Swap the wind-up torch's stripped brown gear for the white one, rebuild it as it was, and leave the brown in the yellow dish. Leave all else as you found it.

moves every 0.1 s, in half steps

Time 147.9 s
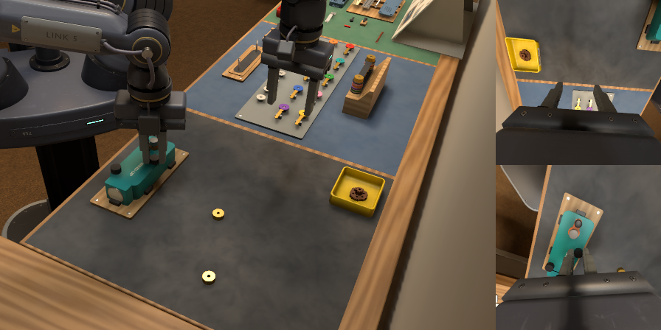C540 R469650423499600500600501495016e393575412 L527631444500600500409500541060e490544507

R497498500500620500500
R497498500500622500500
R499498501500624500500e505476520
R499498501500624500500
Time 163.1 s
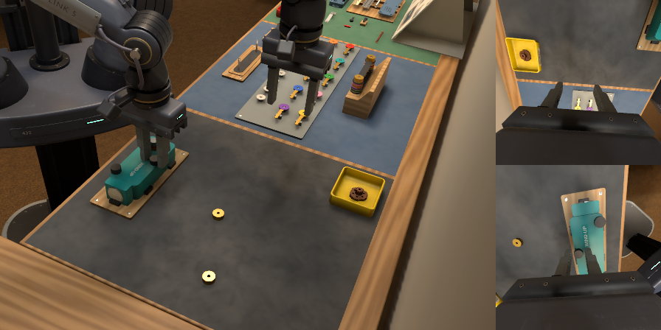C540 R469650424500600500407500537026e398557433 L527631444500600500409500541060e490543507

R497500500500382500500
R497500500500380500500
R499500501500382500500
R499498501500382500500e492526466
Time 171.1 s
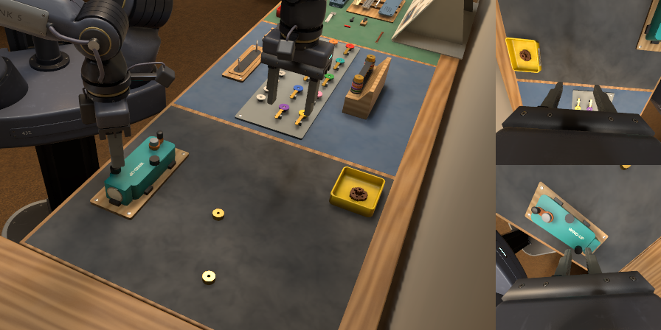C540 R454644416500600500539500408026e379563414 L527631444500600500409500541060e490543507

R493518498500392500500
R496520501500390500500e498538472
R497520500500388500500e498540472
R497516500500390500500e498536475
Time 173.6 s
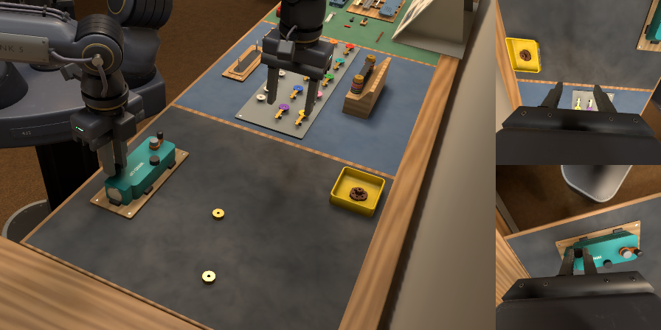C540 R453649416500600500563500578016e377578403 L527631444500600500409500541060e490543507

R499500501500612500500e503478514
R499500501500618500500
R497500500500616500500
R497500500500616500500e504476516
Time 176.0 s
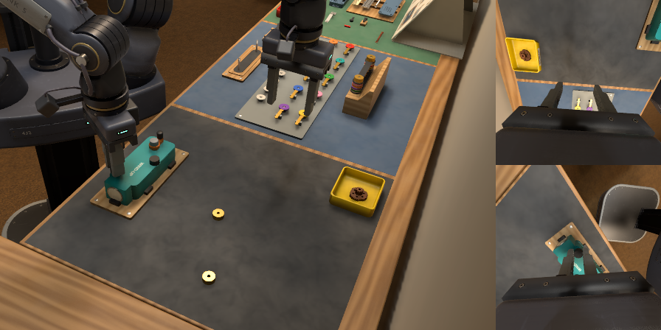C540 R453649416500600500453500588016e389550435 L527631444500600500409500541060e490544507

R499500501499568499500
hold
R499500501500504500500
hold
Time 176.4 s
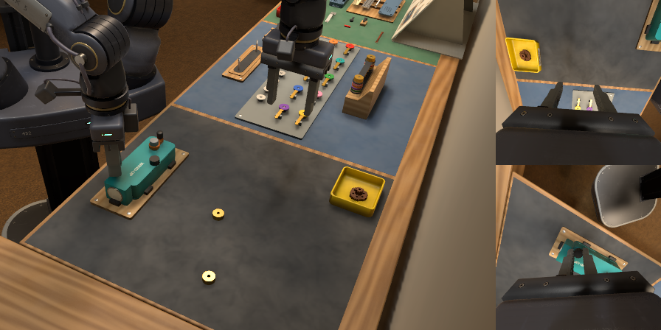C540 R453649416500600500482500598016e390549437 L527631444500600500409500541060e490544507

hold
R499500501499500499510
hold
hold
hold
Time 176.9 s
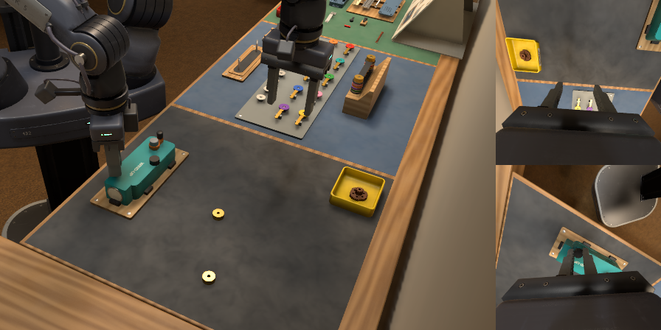C540 R453649416500600500482500598019e390549438 L527631444500600500409500541060e490544507

hold
hold
R497498500500490500500
R497498500500450500500
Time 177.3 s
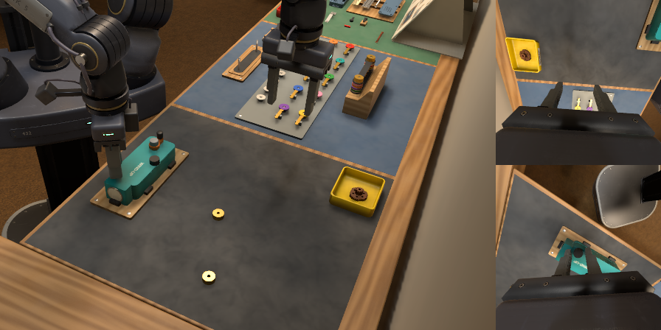C540 R453650416500600500476500597026e390549437 L527631444500600500409500541060e490544507

R497500500500406500500
R496500501500382500500
R496498501500380500500e481518460
R497498500500378500500
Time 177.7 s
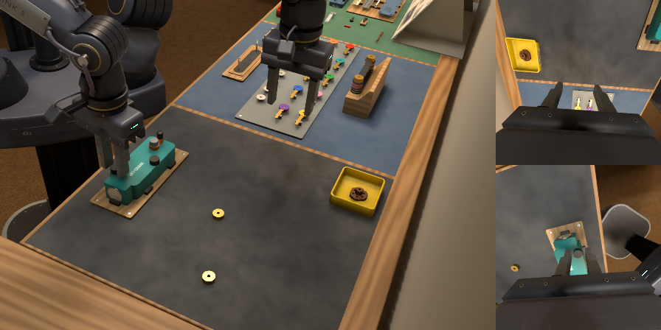C540 R453650416500600500411500546026e387551431 L527631444500600500409500541060e490544507

R497498500500380500500
R499498501500378500500
R499498501500378500500
R499500501500378500500e486524463
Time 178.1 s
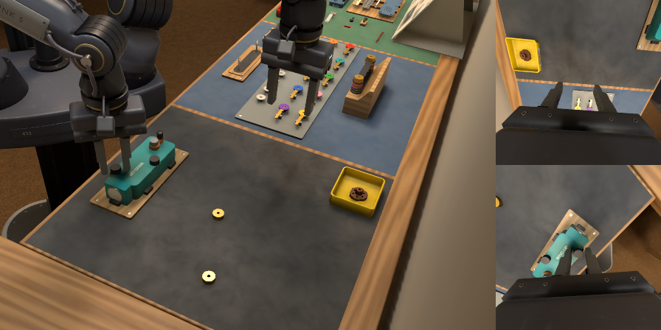C540 R453649416500600500409500459026e383555424 L527631444500600500409500541060e490544507

R497500500500378500500
R497500500500380500500
R499498501500376500500
R499498501500378500500
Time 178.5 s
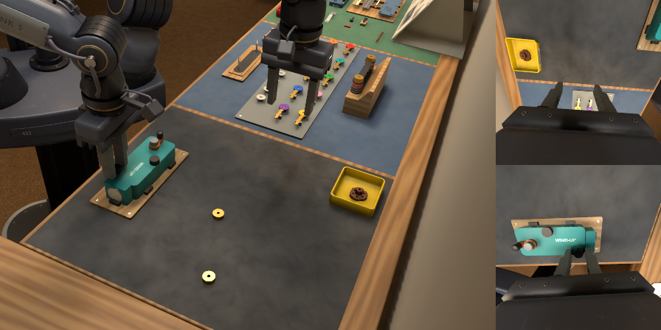C540 R453650416500600501464500407026e381560418 L527631444500600500409500541060e490544507

R497498500500378500500e491530470
R496500501500378500500
R499500501499378499500
R497500503499378499500
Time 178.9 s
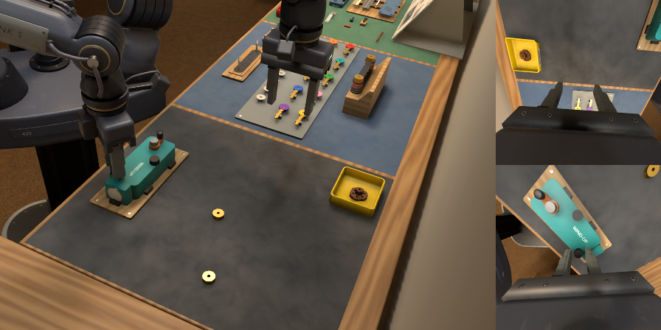C540 R453650416500600500559500420026e379566412 L527631444500600500409500541060e490544507

R499498501500378500500e493532473
R497498500499376501500
R497500500500378500500
R497500503500378500500e495532477
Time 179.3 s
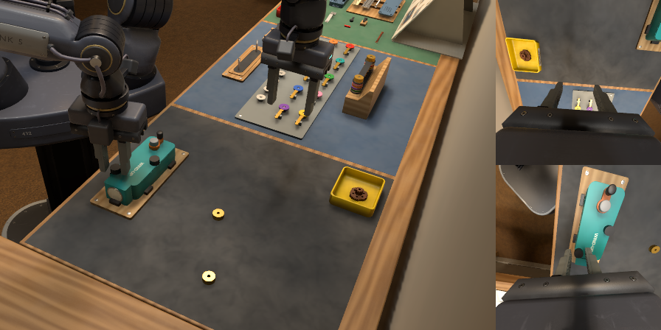C540 R453650416499600500600501497026e378572407 L527631444500600500409500541060e490544507

R499498501499388499484
R499498501499430499500
R499498501500472500500
hold
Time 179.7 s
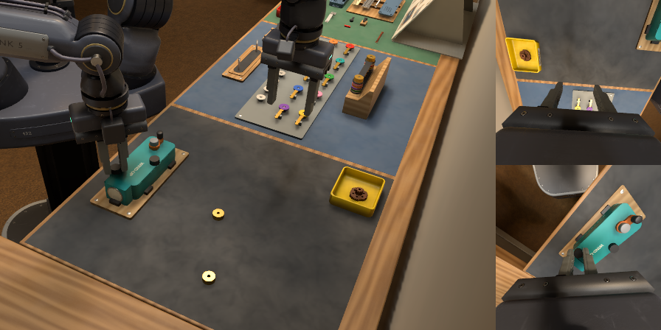C540 R453649416500600500592500539017e377575405 L527631444500600500409500541060e490544507

R497500500500508500500
R497500500500550500500
R497500500500596500500e504482513
R497500500500618500500
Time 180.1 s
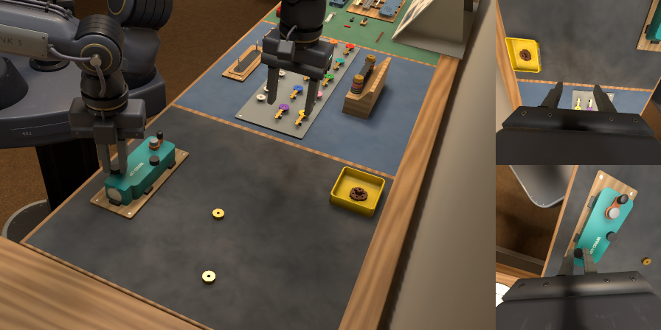C540 R453649416500600500600500505017e377573406 L527631444500600500409500541060e490544507

R497500500500622500500
R497500503500622500500
R497500503500624500500e508476520
R497500503500624500500
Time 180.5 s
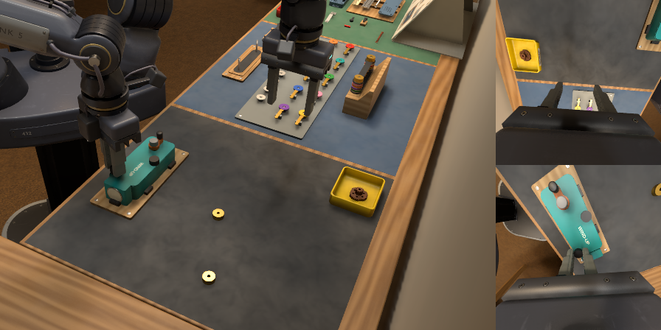C540 R453649416500600500559500419017e379567411 L527631444500600500409500541060e490544507

R497500503501624499500
R497500503501626499500
R497500503501622501500e511478523
R497500503501624501500
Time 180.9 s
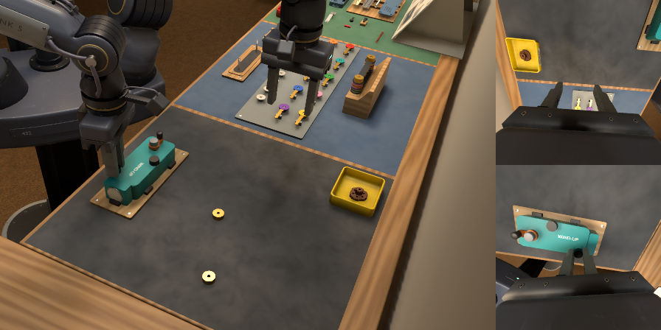C540 R453650416500600500473500404017e380561416 L527631444500600500409500541060e490543507

R497500503500624500500
R497500503500622500500
R497500503500624500500e511482526
R497500503500622500500
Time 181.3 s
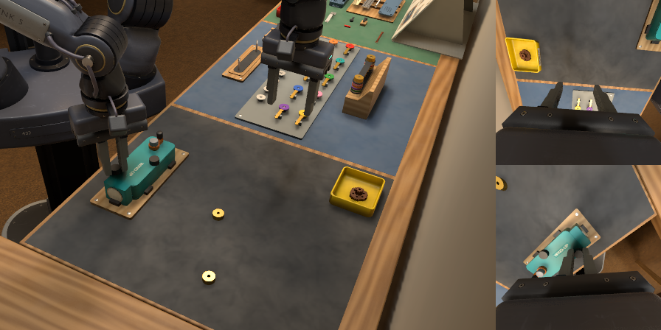C540 R453650416500600500407500462017e383556422 L527631444500600500409500541060e490543507

R497500503500620500500
R497500503500622500500
R497500503500622500500
R497500503500620500500e514488528
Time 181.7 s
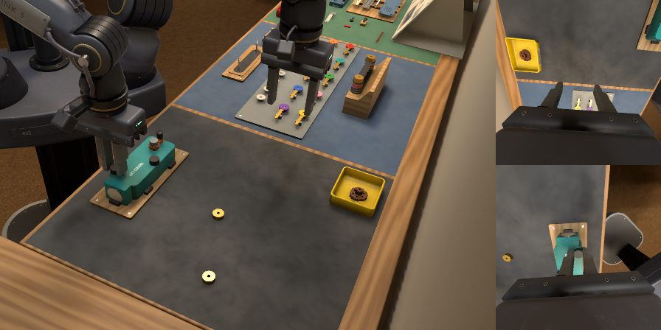C540 R453650416500600500412500548017e386552429 L527631444500600500409500541060e490543507

R497500503500622500500
R499500501500622500500
R499500501500612500500
R499500501499574499500
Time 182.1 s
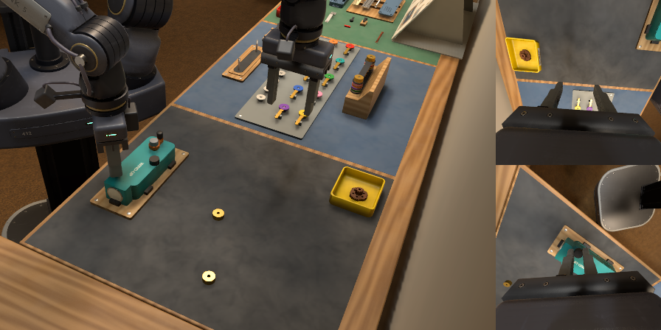C540 R453650416500600500470500596017e389550436 L527631444500600500409500541060e490544507

hold
R499500501500504500500
hold
hold
R497500500499500499510
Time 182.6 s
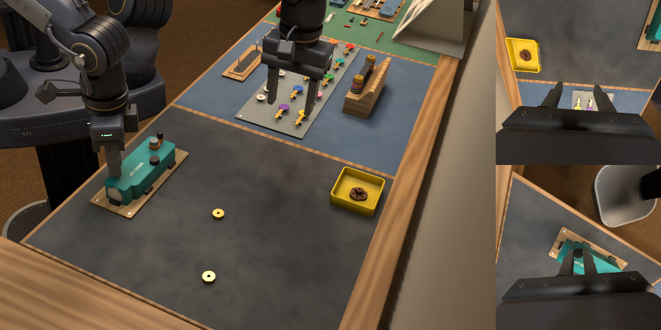C540 R453650416500600500482500598017e390549437 L527631444500600500409500541060e490544507

hold
hold
hold
R499500501500490500500
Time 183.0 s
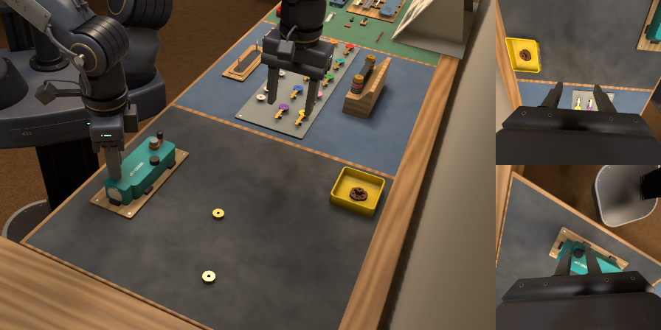C540 R453650416500600500482500598027e390549437 L527631444500600500409500541060e490544507

R497498503500450500500
R497498503500406500500e485512467
R497498500500382500500
R497500500500376500500
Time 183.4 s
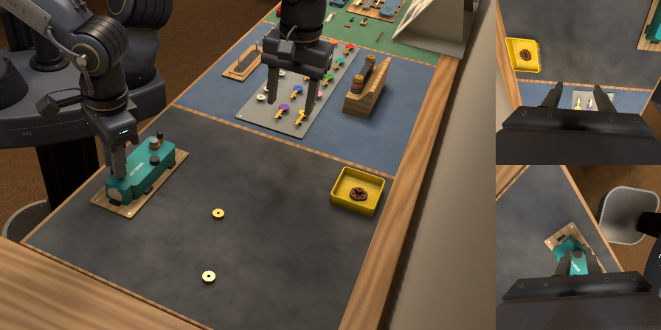C540 R453650416500600500432500573027e387551432 L527631444500600500409500541060e490544507

R499500501500378500500
R499498501500376500500
R497498500500376500500e485522462
R497498500500380500500
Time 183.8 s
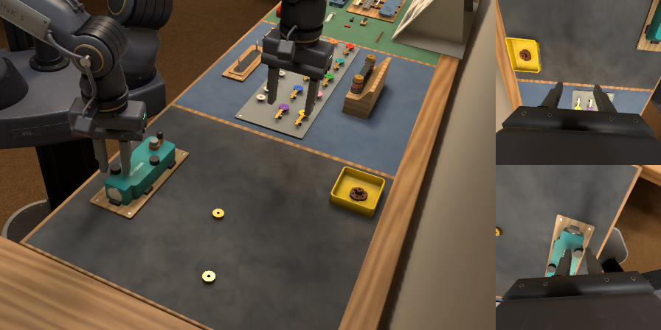C540 R453650416500600500400500492027e384555425 L527631444500600500409500541060e490544507

R497500500500378500500
R499500501500376500500
R497500503500378500500
R497498503500376500500e488528467
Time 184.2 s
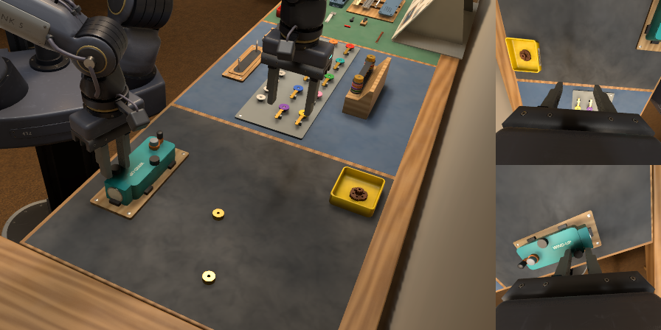C540 R453650416500600500444500417027e382559419 L527631444500600500409500541060e490544507

R497498500500376500500
R497498500500378500500
R499500501500380500500
R499500501500376500500e492530472
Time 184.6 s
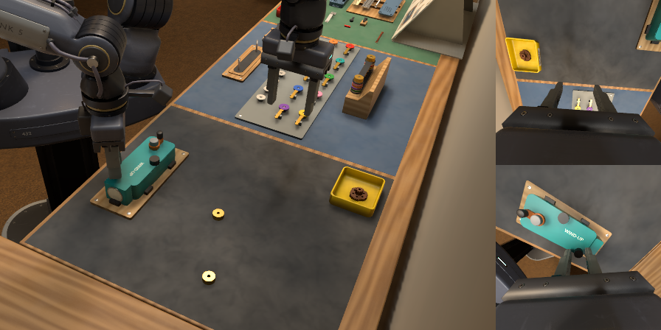C540 R453650416499600500529500404027e380564413 L527631444500600500409500541060e490544507

R497500500500376500500
R497498500499378499500
R499498501499376499500e493530476
R499498501500378500500
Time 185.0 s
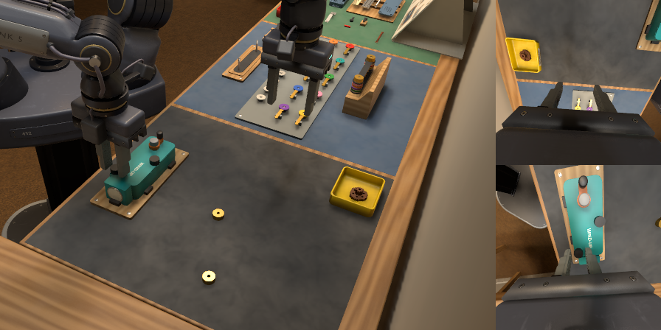C540 R453650416500600500588500453027e378570408 L527631444500600500409500541060e490544507

R497500500500378500500
R497500500500386500483e496530482
R497500503500428500500
R499498501
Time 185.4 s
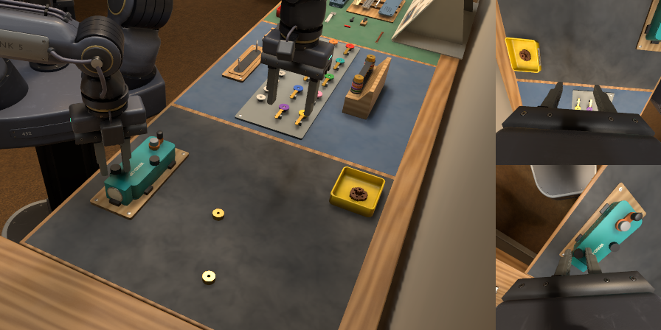C540 R453650416500600500593500538027e377576404 L527631444500600500409500541060e490544507

R499498501499496499500
hold
R499498501500500500500
R499498501500508500500
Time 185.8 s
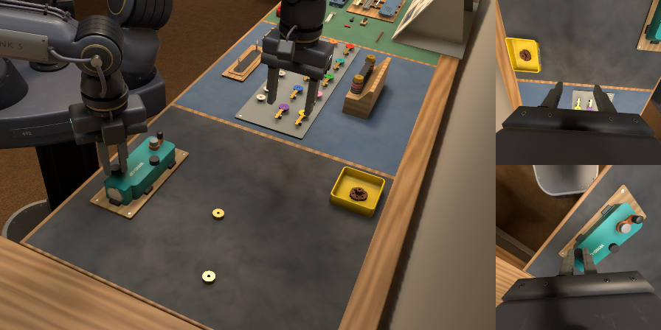C540 R453650416500600500592500539016e377576404 L527631444500600500409500541060e490544507

R497500503500550500493
R497500503500596500500
R497500503500618500500e504476516
R496500501500622500500
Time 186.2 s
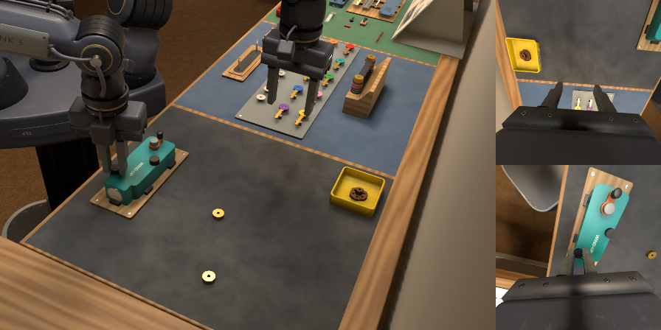C540 R453650416500600499599500483016e378572407 L527631444500600500409500541060e490544507

R497500500500622500500
R496500501500624500500
R496500501500622500500e507476521
R497500503500620500500
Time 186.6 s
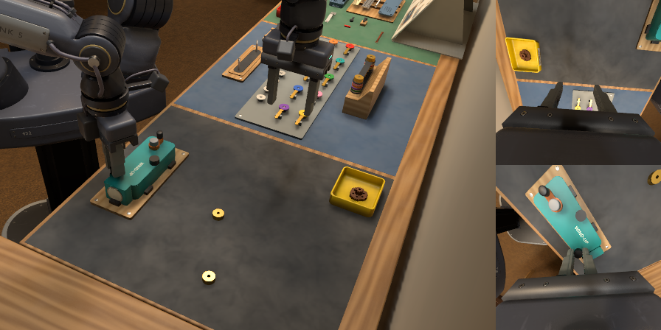C540 R453650416500600500548500412016e379566412 L527631444500600500409500541060e490544507

R497500503500622500500
R497500503500622500500
R497500503501622499500e510480521
R499500501500624500500
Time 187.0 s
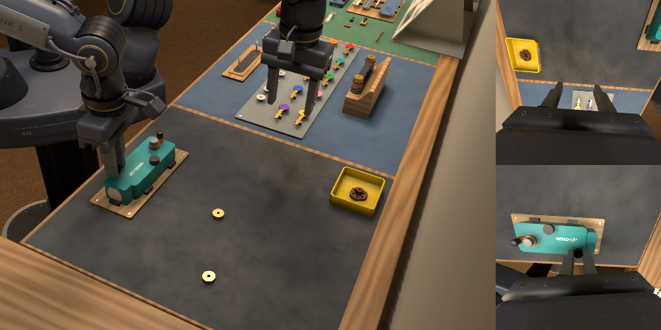C540 R453650416500600500462500408016e381560417 L527631444500600500409500541060e490544507

R499500501500622500500
R499500501500624500500
R497500503500622500500
R496500501500622500500e511484526
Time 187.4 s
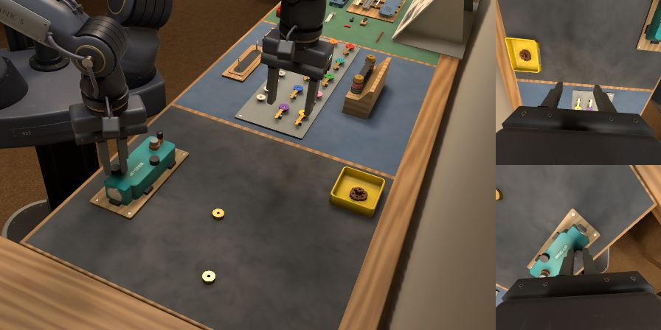C540 R453650416500600500404500473016e384555424 L527631444500600500409500541060e490543507

R496500501500620500500
R497500500500622500500
R497500500500624500500
R496500501500620500500
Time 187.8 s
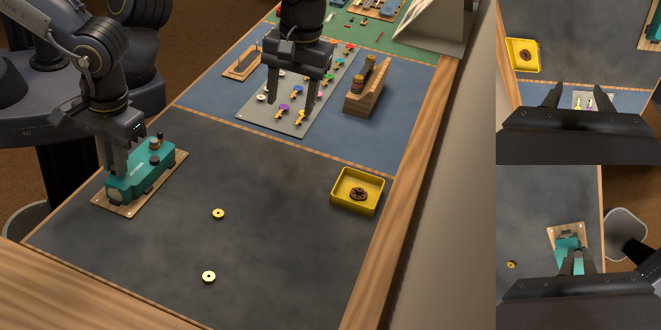C540 R453650416500600500413500549016e387552431 L527631444500600500409500541060e490544507

R497500500500622500500e515488530
R497500500500616500500
R497500500500572500500
R497500500500528500500
